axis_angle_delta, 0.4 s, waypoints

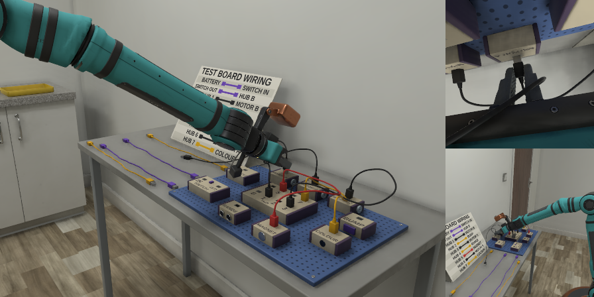R 712 -540 827, 71 -41 -57, 50 87 0, 14. Camera -285 -760 1199, 88 35 -31, 37 -93 0

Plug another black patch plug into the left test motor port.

position: -0.1 0.0 -0.5; rotation: -0.20 0.79 0.58 0.6; gripper: 1.0
